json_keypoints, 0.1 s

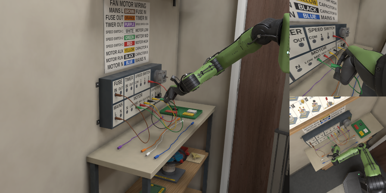R 306 -574 225, 31 -51 -80, -71 -68 15, 1, tips 18 35 106, 19 56 108, 7 45 63, -10 42 57. Base. Camera 1390 485 647, -64 -72 -25, -75 66 2
{"arm": {"points": [268.5, -513.7, 321.0, 313.7, -567.2, 223.0, 298.8, -581.5, 226.2], "thumb": [17.7, 34.7, 106.1], "index": [19.0, 56.3, 107.7], "middle": [6.6, 45.0, 63.5], "ring": [-10.1, 42.3, 56.7]}, "base": [0.0, 0.0, 0.000]}

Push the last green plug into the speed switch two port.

{"arm": {"points": [238.1, -540.6, 336.2, 272.7, -613.1, 246.5, 258.0, -625.1, 252.7], "thumb": [18.4, 38.2, 104.7], "index": [19.0, 53.3, 106.7], "middle": [6.6, 45.0, 64.5], "ring": [-10.0, 43.0, 56.0]}}
